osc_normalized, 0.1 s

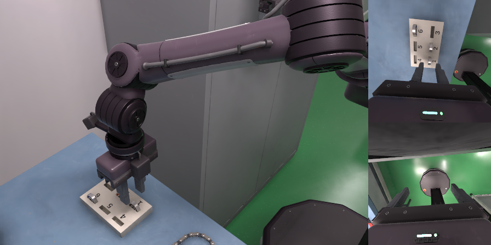R 370 64 221, 0 0 -100, 0 -100 0, 110. L 325 634 68, -1 0 -100, 1 -100 0, 31. Camera -68 916 640, 52 -58 -64, -74 -67 1

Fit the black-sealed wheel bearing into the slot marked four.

[0.000, 0.000, 0.000, 0.000, 0.000, 0.000, -1.00, 0.001, 0.000, -0.009, 0.000, 0.000, 0.000, 0.45]
